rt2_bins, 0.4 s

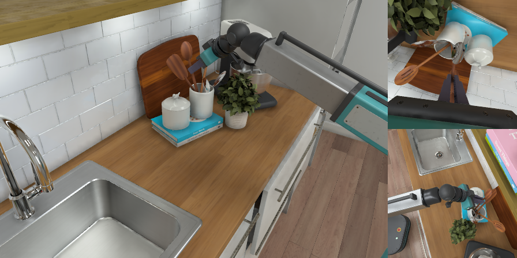R 942 286 265, 74 16 -65, -35 92 -18, 10. Camera 7 829 692, 72 -43 -55, -49 -87 3

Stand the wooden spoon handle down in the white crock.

0 128 128 120 124 128 128 255
